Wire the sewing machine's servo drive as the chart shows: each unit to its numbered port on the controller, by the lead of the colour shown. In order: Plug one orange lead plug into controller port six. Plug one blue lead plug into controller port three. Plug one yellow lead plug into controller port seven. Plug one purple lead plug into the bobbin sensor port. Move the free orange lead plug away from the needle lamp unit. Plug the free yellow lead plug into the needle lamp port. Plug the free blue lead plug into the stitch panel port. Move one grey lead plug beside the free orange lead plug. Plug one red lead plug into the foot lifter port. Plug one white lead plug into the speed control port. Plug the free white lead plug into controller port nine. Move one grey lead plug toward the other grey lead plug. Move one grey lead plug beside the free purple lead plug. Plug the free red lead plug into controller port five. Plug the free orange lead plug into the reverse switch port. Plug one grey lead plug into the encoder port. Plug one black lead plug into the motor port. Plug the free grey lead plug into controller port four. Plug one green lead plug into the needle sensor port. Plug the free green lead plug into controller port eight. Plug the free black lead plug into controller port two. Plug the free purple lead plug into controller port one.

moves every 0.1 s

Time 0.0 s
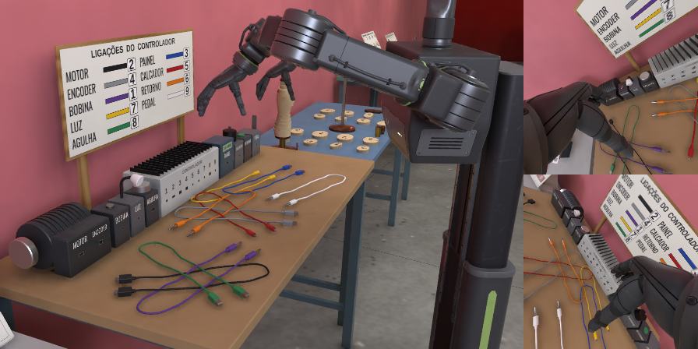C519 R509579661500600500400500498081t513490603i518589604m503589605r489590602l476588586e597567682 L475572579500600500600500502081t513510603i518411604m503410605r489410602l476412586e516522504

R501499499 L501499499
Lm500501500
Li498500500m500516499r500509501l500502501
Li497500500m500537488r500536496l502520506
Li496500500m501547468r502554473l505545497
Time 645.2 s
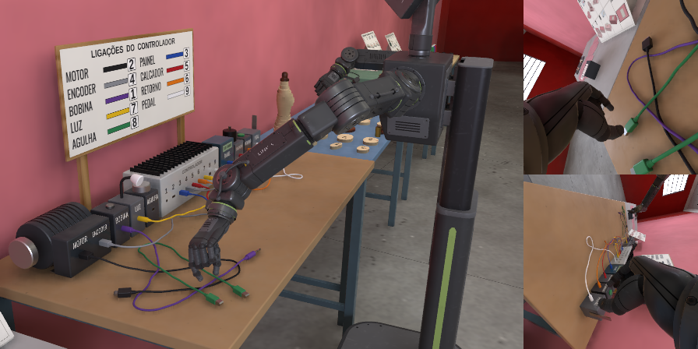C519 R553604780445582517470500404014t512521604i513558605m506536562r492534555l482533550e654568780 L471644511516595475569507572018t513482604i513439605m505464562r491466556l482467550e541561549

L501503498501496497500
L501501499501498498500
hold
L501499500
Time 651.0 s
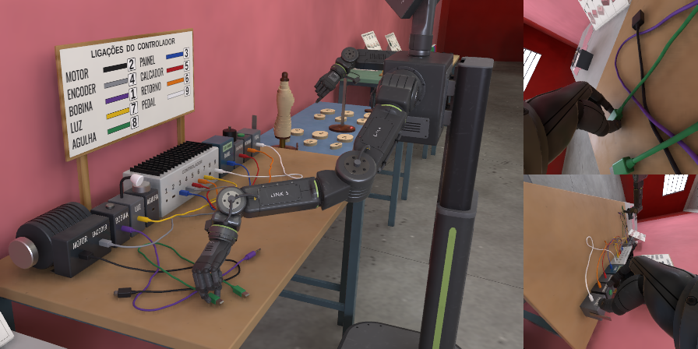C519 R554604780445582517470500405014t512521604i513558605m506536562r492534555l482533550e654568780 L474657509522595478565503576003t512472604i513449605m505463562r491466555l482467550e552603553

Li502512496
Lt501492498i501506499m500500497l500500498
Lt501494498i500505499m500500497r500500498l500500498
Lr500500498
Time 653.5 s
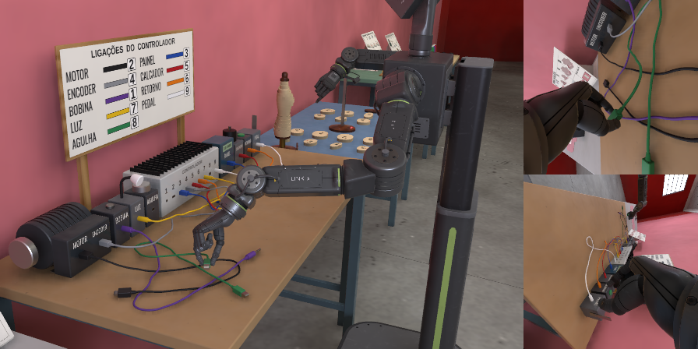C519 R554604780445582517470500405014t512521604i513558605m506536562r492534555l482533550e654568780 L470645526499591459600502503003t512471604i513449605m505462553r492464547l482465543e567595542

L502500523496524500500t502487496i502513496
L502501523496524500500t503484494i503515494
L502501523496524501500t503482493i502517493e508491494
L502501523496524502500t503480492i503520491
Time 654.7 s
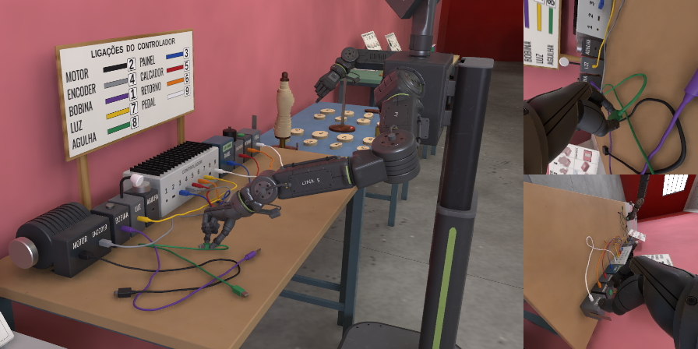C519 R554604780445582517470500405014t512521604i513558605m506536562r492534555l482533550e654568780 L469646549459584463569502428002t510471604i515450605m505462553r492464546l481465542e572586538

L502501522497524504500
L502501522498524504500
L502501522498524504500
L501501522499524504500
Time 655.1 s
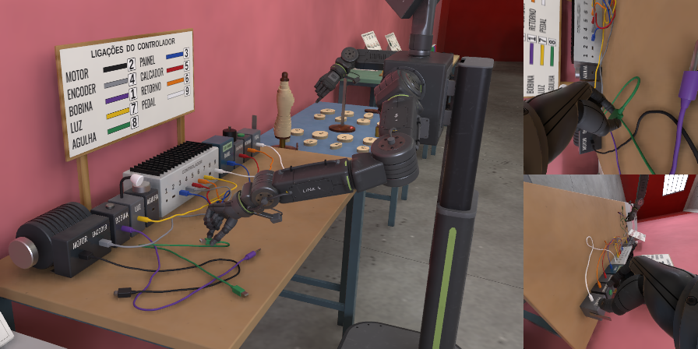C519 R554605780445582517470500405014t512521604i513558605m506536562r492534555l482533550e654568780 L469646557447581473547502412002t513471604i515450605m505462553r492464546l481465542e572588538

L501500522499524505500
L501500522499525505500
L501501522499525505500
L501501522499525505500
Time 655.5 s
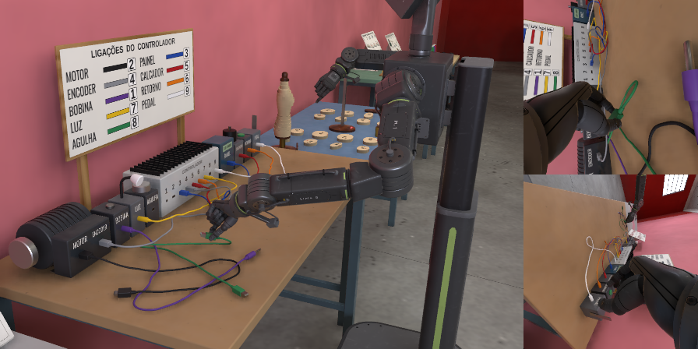C519 R554604780445582517470500405014t512521604i513558605m506536562r492534555l482533550e654568780 L469647563439578486525502403002t514471604i515450605m505462553r492464546l481465542e571595541

L501501522500524505500
L502503521500524504500
L502505521500524504500e484510510
L503509521501524503500e482510511
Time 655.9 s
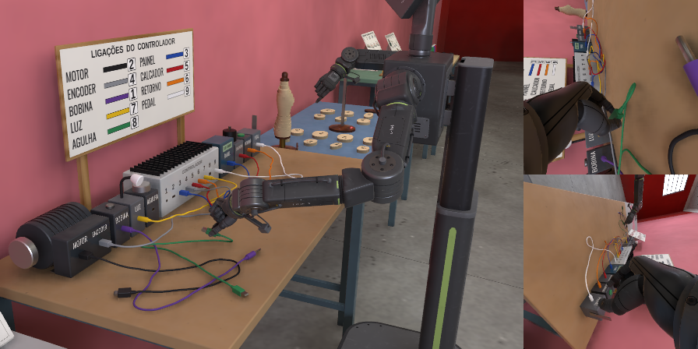C519 R554604780445582517470500405014t512521604i513558605m506536562r492534555l482533550e654568780 L469648571433575504497502400002t514471604i515450605m505462553r492464546l481465542e567600545

L502511521501524503500
L502512521501524503500
L502511520501524503500e477507514
L503509517501520502500e480504512
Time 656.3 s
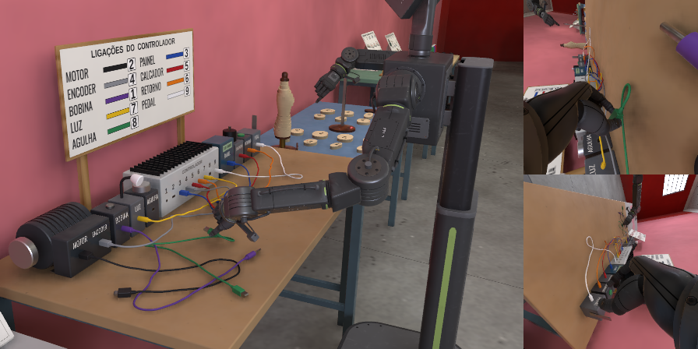C519 R554604780445582517470500405014t512521604i513558605m506536562r492534555l482533550e654568780 L469652579434572523470503405003t514471604i514450605m505462553r492464546l481465542e560604549

L502506513501515502500t503479492i502519492e484502509
L502504508500509501500t503487495i501512495
Lt502489497i499510497
hold
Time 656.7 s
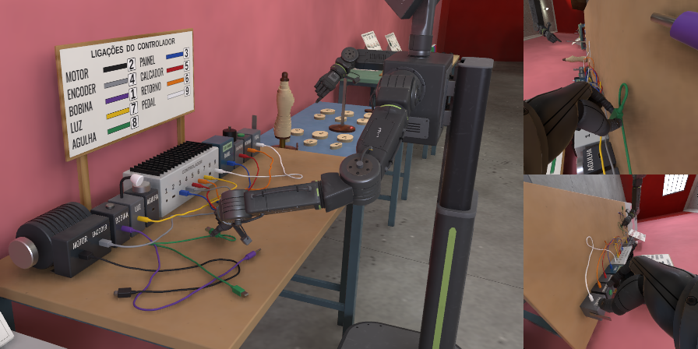C519 R554604780445582517470500405014t512521604i513558605m506536562r492534555l482533550e654568780 L469654583437571532457503410003t515472604i513449605m505462553r492464546l481465542e556604551

hold
hold
hold
hold
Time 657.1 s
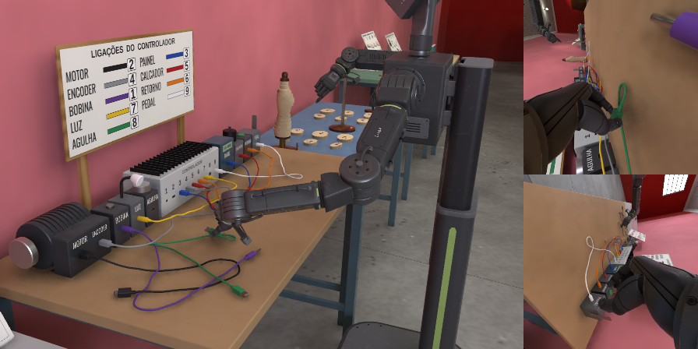C519 R554604780445582517470500405014t512521604i513558605m506536562r492534555l482533550e654568780 L469654583437571532457503410003t515471605i513449605m505462553r492464546l481465542e556604551

Lt500490496i502511496
hold
L501499501 B500501500
L502499502t499489496 B500502500
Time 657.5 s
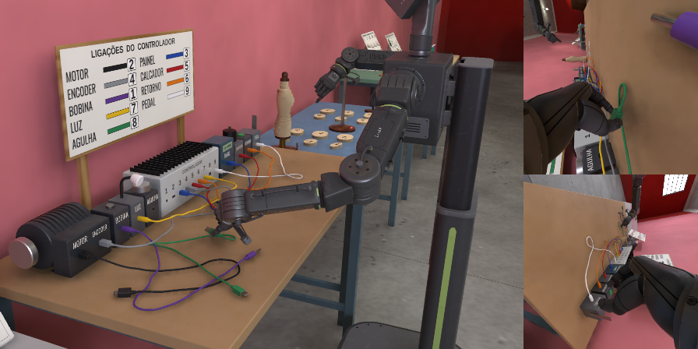C519 R554605780445582517470500405014t512521604i513558605m506536562r492534555l482533550e654568780 L469654583437571532457503410003t515472604i513449605m505462553r492464546l481465542e556604551

L502499503 B500504500
L503500504 B500505500
L503500506 B500506500
L504500507 B500507500
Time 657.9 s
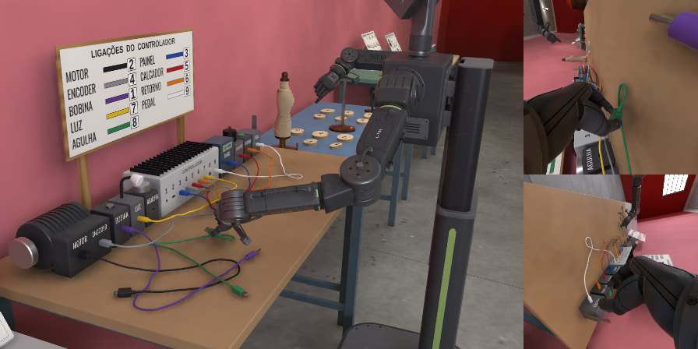C519 R553604778445582517470500405014t512521604i513558605m506536562r492534555l482533550e653568778 L469654582437571532457502410003t514472604i513449605m505462553r492464546l481465542e556604549

L505499509 B500508500
L505499510t499489497 B500509500
L506499511 B500510500
L506499512 B500511500
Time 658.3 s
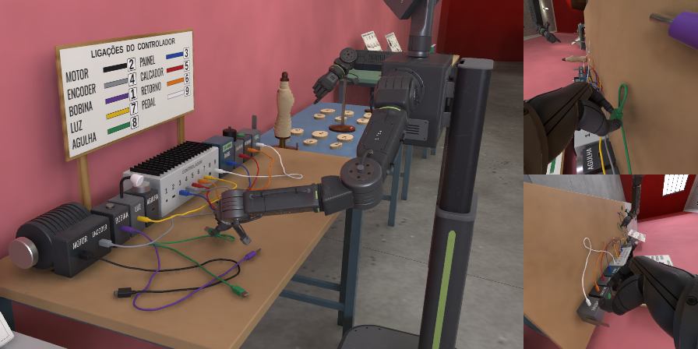C519 R551605774445582517470500405014t512521604i513558605m506536562r492534555l482533550e652568774 L469653582437571532457502410003t513472604i513449605m505462553r492464546l481465542e556605545

L507500513 B500512500
L507500514 B500513500
L508500515 B500513500
L508500516 B500514500
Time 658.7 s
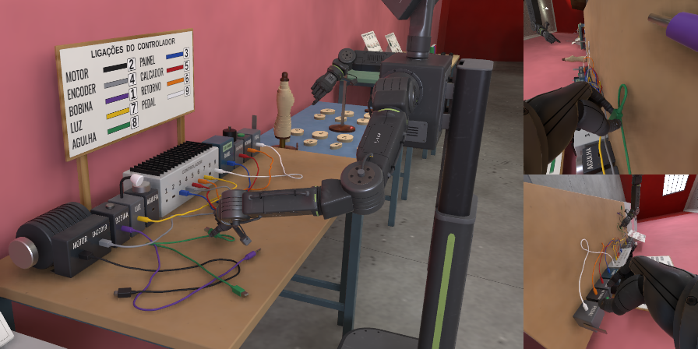C519 R549604769445582517470500405014t512521604i513558605m506536562r492534555l482533550e650568769 L469654582437571532457502410003t513472604i513449605m505462553r492464546l481465542e556605540

L508499517 B500515500
L508499518 B500516500
L509499518 B500516500
L509499519 B500516500
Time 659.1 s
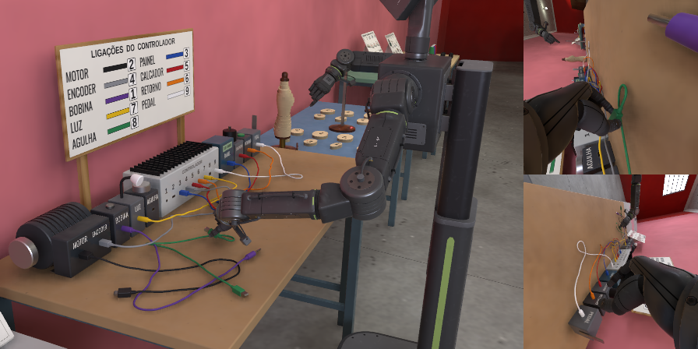C519 R547604763445582517470500405014t512521604i513558605m506536562r492534555l482533550e647568763 L469654582437571532457502410003t513472604i513449605m505462553r492464546l481465542e555606533

L509499519t499489496e503499499 B500517500
L510500520e502499499 B500517500
L510500519e502499499 B500517500
L510499520501501500500e502501500 B500517501
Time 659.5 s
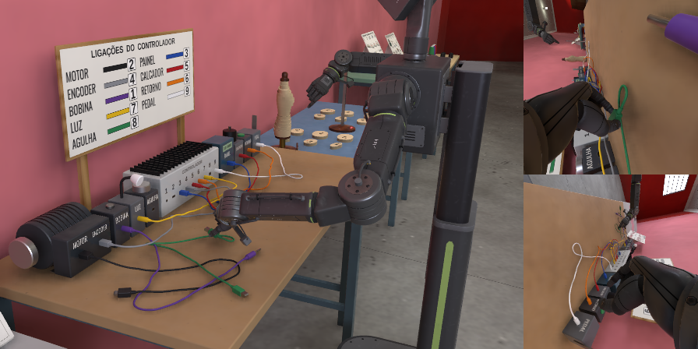C519 R544605756445582517470500405014t512521604i513558605m506536562r492534555l482533550e645568757 L469654582437571532457502410003t512472604i513449605m505462553r492464546l481465542e553605526

L510499520e501501500 B501518501
L509499520 B501518500
L509500520 B500517500
L509499520 B500517500
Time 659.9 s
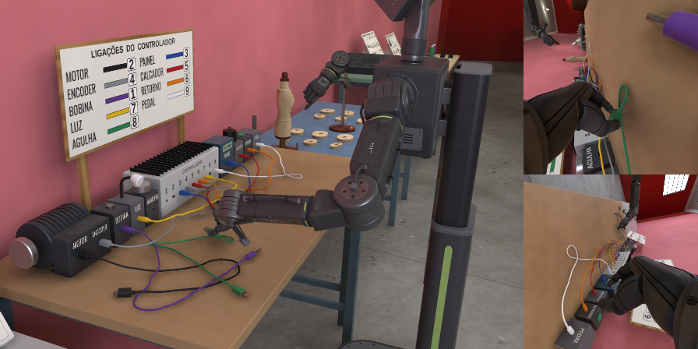C519 R541605750445582517470500404014t512521604i513558605m506536562r492534555l482533550e642568750 L469654581437571532457503410003t512471604i513449605m505462553r492464546l481465542e551606519

L510499520 B500517500
L509499519 B500517500
L509499518 B500516500
L509499518 B500515500
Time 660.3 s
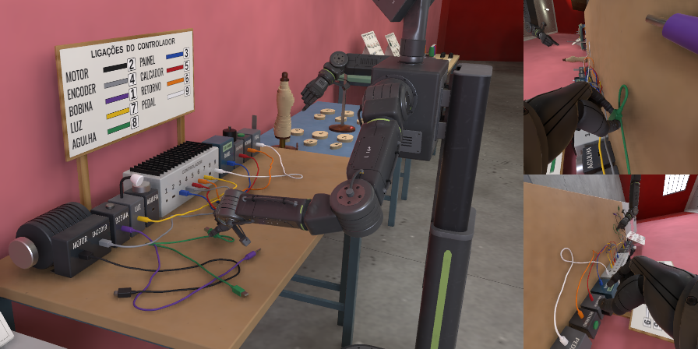C519 R538604743445582517470500404014t512521604i513558605m506536562r492534555l482533550e639568743 L469654581437571532456503410003t511471604i513449605m505462553r492464546l481465542e548606513

L508499518 B500514500
L508499517 B500514500
L508499516 B500514500
L508500514 B500513500
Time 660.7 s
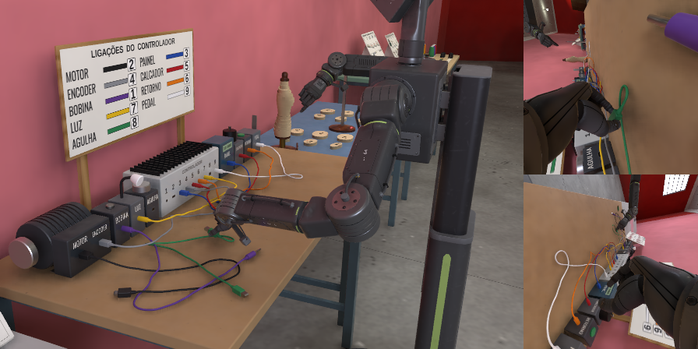C519 R536605737445582517470500404014t512521604i513558605m506536562r492534555l482533550e637568738 L469653582437571532457503410003t511471604i513449605m505462553r492464546l481465542e545607508

L507500514 B500512500
L506500513t502490497i502511496 B500511500
L506499512 B500510500
L506499511 B500509500
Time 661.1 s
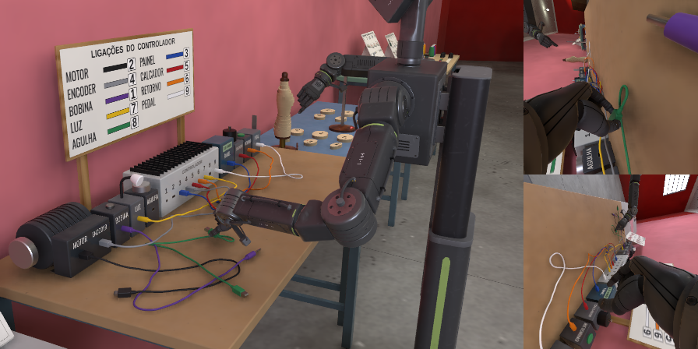C519 R534605733445582517470500404014t512521604i513558605m506536562r492534555l482533550e635568733 L469654582437571533456503410003t512472604i514449605m505462553r492464546l481465542e543608505

L505499509 B500508500
L505499508 B500506500
L504499507 B500505500
L503499506 B500504500
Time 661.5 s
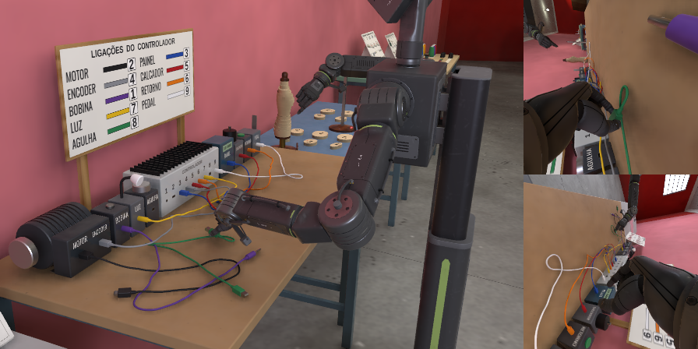C519 R533605731445582517470500404014t512521604i513558605m506536562r492534555l482533550e634568731 L469654582437571533456503410003t512472604i514449605m505462553r492464546l481465542e542608503

L502499504 B500504500
L502500502
hold
hold
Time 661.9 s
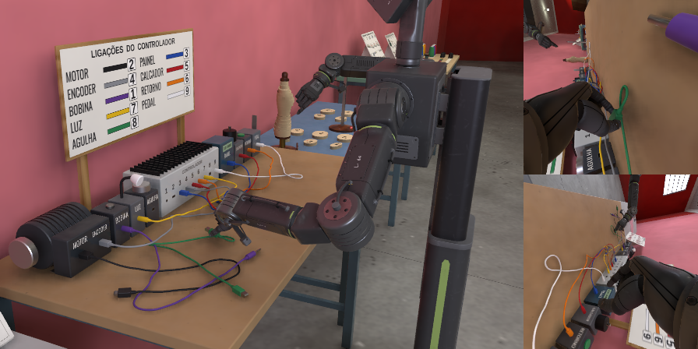C519 R533604730445582517470500404014t512521604i513558605m506536562r492534555l482533550e633568730 L469654582437571533456503410003t512472604i514449605m505462553r492464546l481465542e541609502

hold
L501499500
hold
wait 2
L496500507500499500500
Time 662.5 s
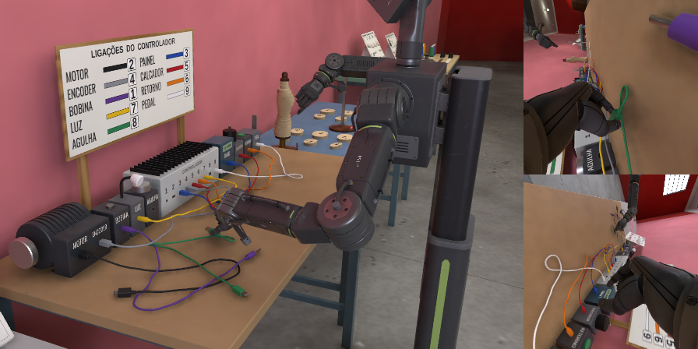C519 R533605730445582517470500404014t512521604i513558605m506536562r492534555l482533550e633568730 L470654582437571533456503410003t512472604i514449605m505462553r492464546l481465542e541609502

L491500514500498500500t502491497i501509497
L485500521500497500500
L483501525500497501500t502491498
L482502525500497501500t501489497i501510497
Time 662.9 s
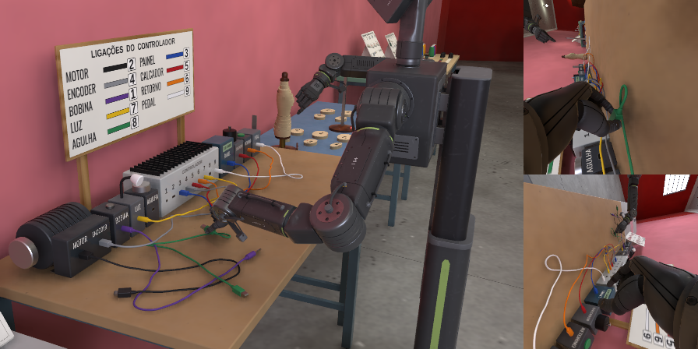C519 R533605730445582517470500404014t512521604i513558605m506536562r492534555l482533550e633568730 L465654588437571531459503409004t513472604i514449605m505462553r492464546l481465542e537612507

L483505522t501488496i501511496
L484506518500498500500t501486495i502513495
L486507515t502485495i503515495
L490507510t502483494i503516493
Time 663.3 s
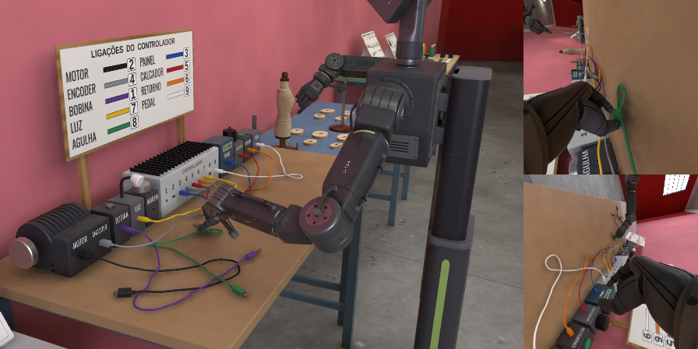C519 R533605730445582517470500404014t512521604i513558605m506536562r492534555l482533550e633568730 L459656595436571529461503408003t513472604i514449605m505462553r492464546l481465542e533617514

L493505506i503517493
L496503503t502488496i501511496
L498502501t503490497i500509497
Lt503493498i499506498
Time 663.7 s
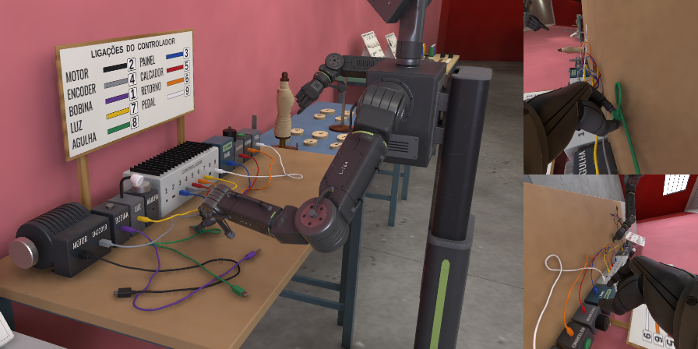C519 R533605730445582517470500404014t512521604i513558605m506536562r492534555l482533550e633568730 L457657597436571529461503408001t512471604i514451604m505462553r492464546l481465542e531618517

Lr500500501l501500501
hold
hold
hold
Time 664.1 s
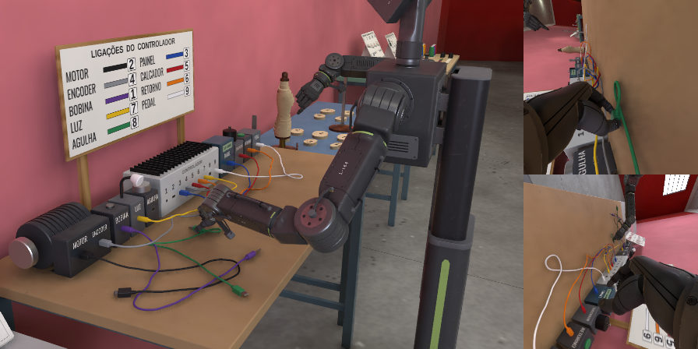C519 R533605730445582517470500404014t512521604i513558605m506536562r492534555l482533550e633568730 L457657597436571529461503408002t513471604i514450605m505462553r492464547l482465543e531618517

hold
L500500499
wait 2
L498493499t501491497i501508497m500500501
L495486500501499501500t501488496i501511496
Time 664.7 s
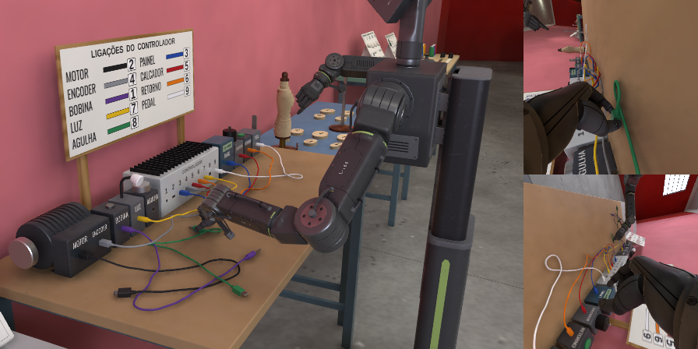C519 R533605730445582517470500404014t512521604i513558605m506536562r492534555l482533550e633568730 L457657597436571529461503408004t513472604i514449605m505462553r492464547l482465543e531618517

L487474503
L478467507m500500499
L469469511
L463478514
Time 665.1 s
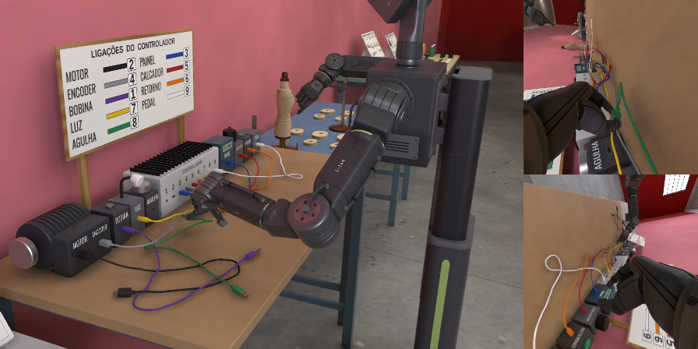C519 R533604730445582517470500404014t512521604i513558605m506536562r492534555l482533550e633568730 L451648599435570529462503408003t513472604i513449605m505462553r492464547l482465543e526616519

L466489513
L473497511t501486496i502513496
L483500506t502483494i503515494
L491501503t501485495i502513495r499500499l500500499
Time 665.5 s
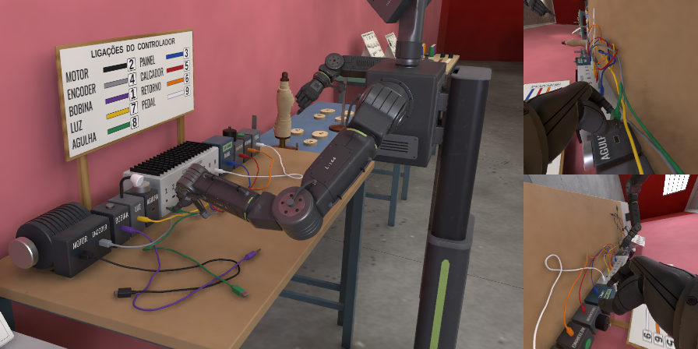C519 R533605730445582517470500404014t512521604i513558605m506536562r492534555l482533550e633568730 L441646603435570529462503408003t513471604i513449605m505462552r492464547l482465543e519616527

L496500501t501488496i502511496
hold
hold
hold
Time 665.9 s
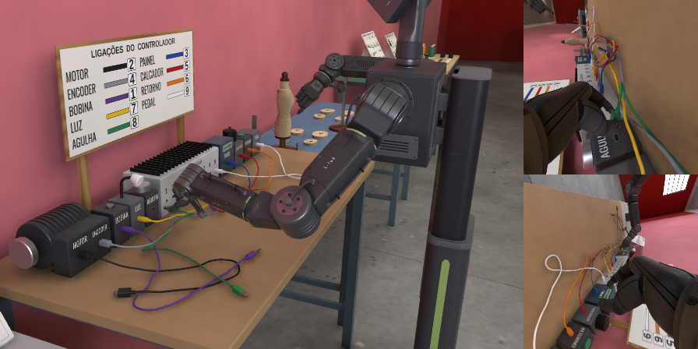C519 R533605730445582517470500404014t512521604i513558605m506536562r492534555l482533550e633568730 L439646603435570529462503408003t512471604i514449605m505462552r491464547l482465542e518616528

hold
L493501500500499499500
L486503501500497498500
L481504502501497497500
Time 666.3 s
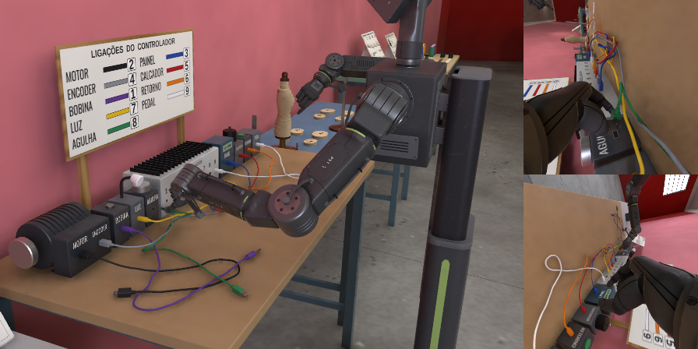C519 R533604730445582517470500404014t512521604i513558605m506536562r492534555l482533550e633568730 L436647603435571528463503407003t512471604i514449605m505462552r491464547l482465542e517616530

L481504502501497498500t502486495i502513495
L486503501501497499500t502483494i502516494
L492501500t502486495i502513495
Lt502488496i502511496
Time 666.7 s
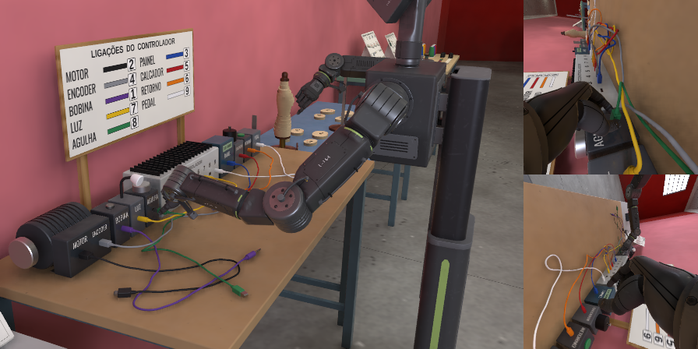C519 R533605730445582517470500404014t512521604i513558605m506536562r492534555l482533550e634568730 L432648604436572527466505406003t513471604i513449605m505462552r491464547l482465542e514615534

Li502511496
L500499499500500500500
hold
hold
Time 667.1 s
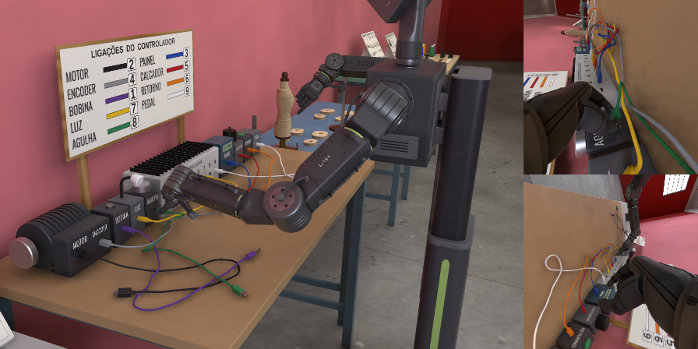C519 R533605730445582517470500404014t512521604i513558605m506536562r492534555l482533550e634568730 L432648604436572527466505406003t513471604i513449605m505462552r491464547l482465542e514615534

hold
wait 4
L500500499
L499500500
L497500501
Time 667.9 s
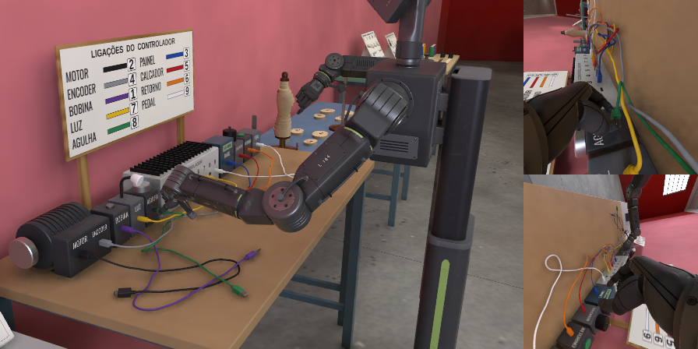C519 R533605730445582517470500404014t512521604i513558605m506536562r492534555l482533550e634568730 L431648604436572527466505406003t513471604i513449605m505462552r491464547l482465542e514615535

L495500502
L496499501
Lt500487495i502513495
Lt499484494i502516494
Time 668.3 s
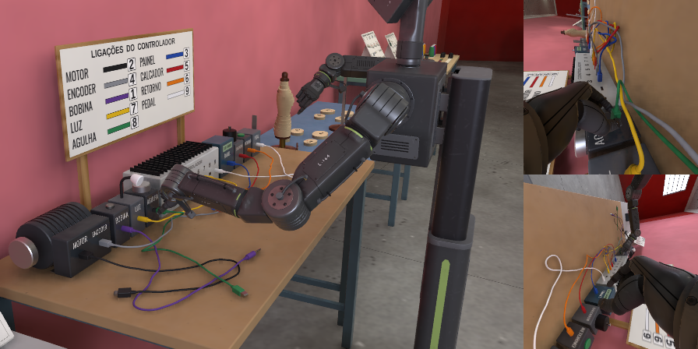C519 R533604730445582517470500404014t512521604i513558605m506536562r492534555l482533550e633568730 L431648604436572527466505406003t515471604i513448605m505462552r491464547l482465542e513615536

Lt499482493i503519492
Lt499480492i504522491
Lt500478490i505524489
L499500498t500477490i505525489
L500500496t499478491i504523490
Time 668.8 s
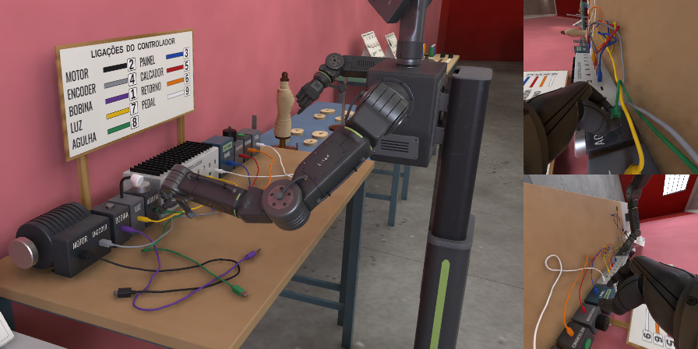C519 R533605730445582517470500404014t512521604i513558605m506536562r492534555l482533550e633568730 L431648604436572527466505406002t515470604i513449605m505462552r491464547l482465542e513615536

L500501496t499480491i504522490
L500502497t499480492i504522491
L501502500t500481492i503521491
L501501502
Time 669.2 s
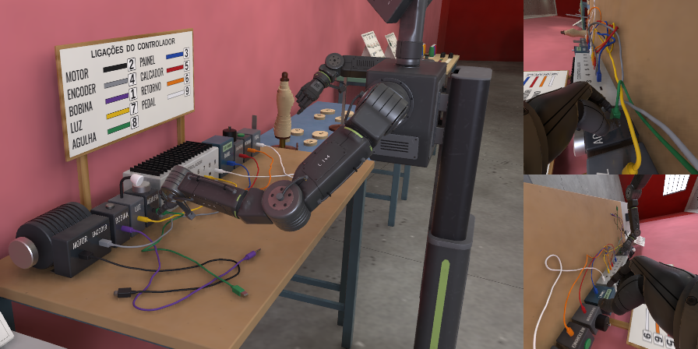C519 R533605730445582517470500404014t512521604i513558605m506536562r492534555l482533550e633568730 L431649604436572527466505406002t513470604i513448605m505462552r491464547l482465542e513615535

L501500503t501482493
L501498503
L501497502
L500496500t501488496i503515495
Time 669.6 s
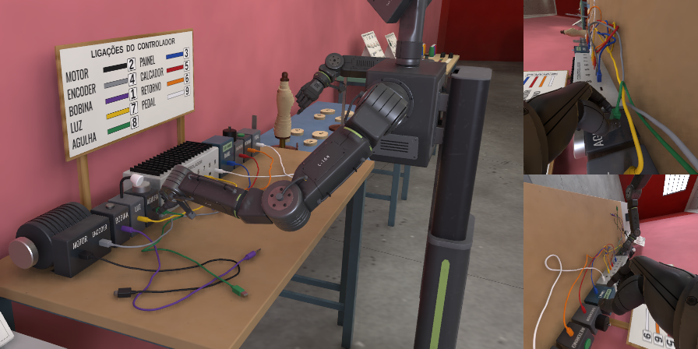C519 R533605730445582517470500404014t512521604i513558605m506536562r492534555l482533550e633568730 L431648605436572527466505406002t512470604i513449605m505463552r491464547l482465542e513615536

L500496497t500493498i502509497
L499497496
L499499496
L499502496t500491497
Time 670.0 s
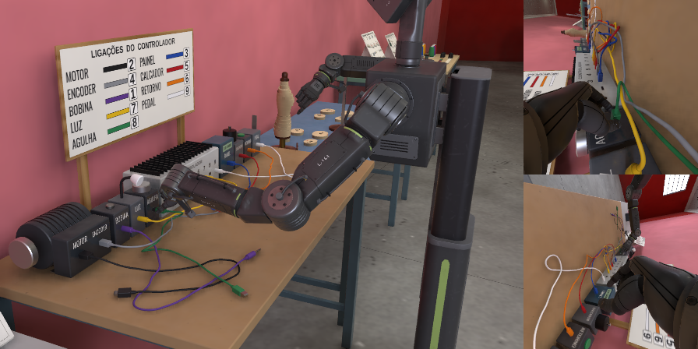C519 R533605730445582517470500404014t512521604i513558605m506536562r492534555l482533550e633568730 L431648604436572527466505406003t512471604i514449605m505463552r491464547l482465542e513615535

L500503498
L500503500
L500501502t501491497i501511496
L499499502t501492498i501510497
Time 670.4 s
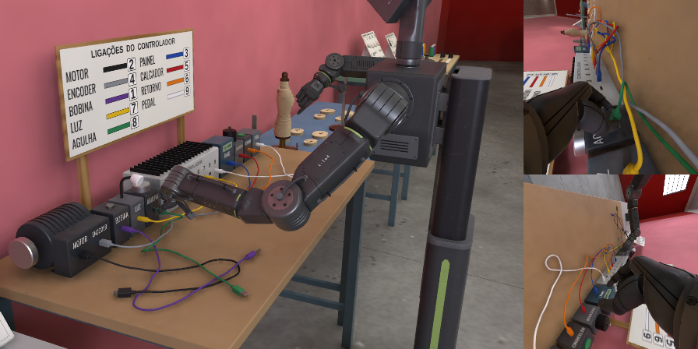C519 R533605730445582517470500404014t512521604i513558605m506536562r492534555l482533550e634568730 L430648604436572527466505406003t512471604i514449605m505463552r491464547l482465542e513615536

L498498501t501490497
L497499500t502488496i502512496
L497500499t502485495i502514495
Lt501484494i502516494
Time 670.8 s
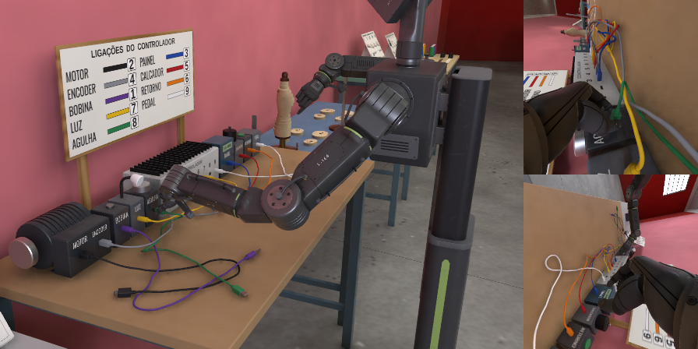C519 R533605730445582517470500404014t512521604i513558605m506536562r492534555l482533550e633568730 L430648604436572527466505406003t513471604i514449605m505463552r491464547l482465542e513615536

L498499499t501482493i502518493
Lt502480492i504519492
hold
Li502520492
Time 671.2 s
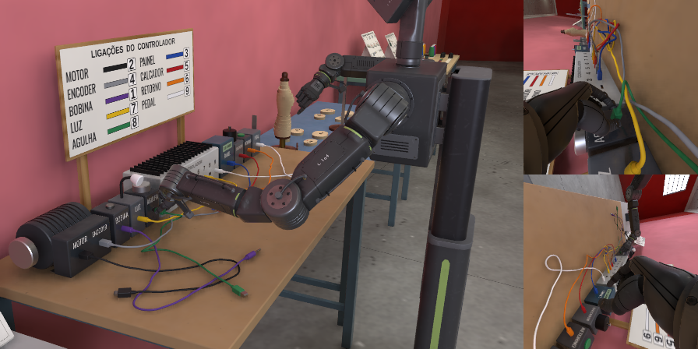C519 R533605730445582517470500404014t512521604i513558605m506536562r492534555l482533550e633568730 L429648604436572527466505406002t514471604i525451605m505463552r491464547l482465542e512615537

Li492518491
hold
Lt503480492
Lt506480492
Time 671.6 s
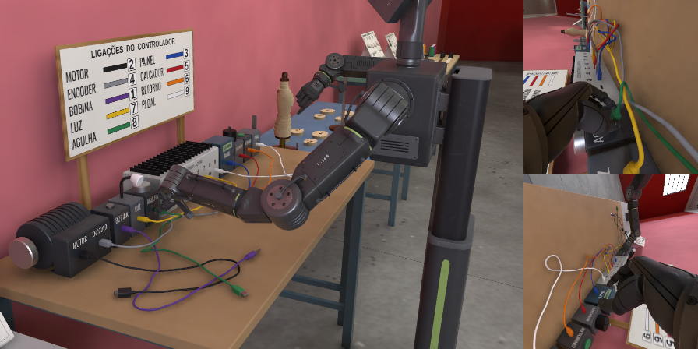C519 R533604730445582517470500404014t512521604i513558605m506536562r492534555l482533550e633568730 L430648604436572527466505406002t512471604i520450605m505462552r491464547l482465542e513615536

hold
L499498501500501500500t507471485i499527485l500500501
L499497502500503500500t508469484i500529483
L497496504500504500500
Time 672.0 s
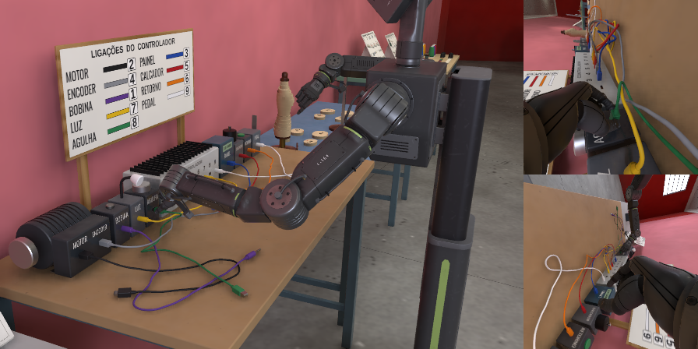C519 R533605730445582517470500404014t512521604i513558605m506536562r492534555l482533550e633568730 L430648605437572528465505406002t512471604i515450605m505462552r491464547l481465543e512615537

L494496504t509469483i504529484
L492497504i505528485
L490498504t505469483
L488499505
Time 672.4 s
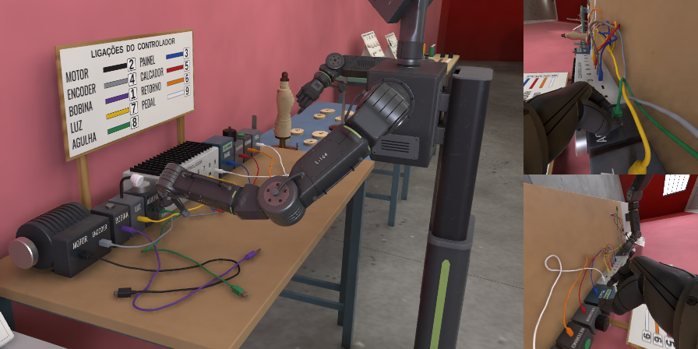C519 R533604730445582517471500404014t512521604i513558605m506536562r492534555l482533550e633568730 L428647605437572529462505407002t518470604i514449605m505463552r491464547l481465543e510614539

L487500506t501470485i506529484
L488500506
Lt497471485
hold
